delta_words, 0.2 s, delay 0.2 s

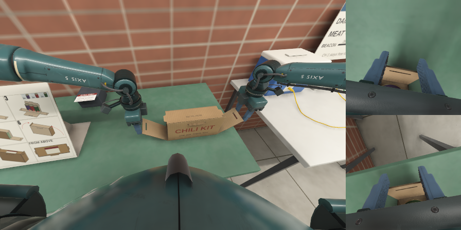R 314 404 370, 2 100 0, 15 -1 -99, 51. L -141 404 302, -1 100 0, -15 0 99, 50. Base. Head 2 48. Camera 1287, 0 74 67, 100 0 0

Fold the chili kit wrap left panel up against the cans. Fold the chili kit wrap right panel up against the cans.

R left 57 up 36 near 8 tipaway 0 close 1 L right 57 up 37 away 9 tipaway 0 B500500500 E499500
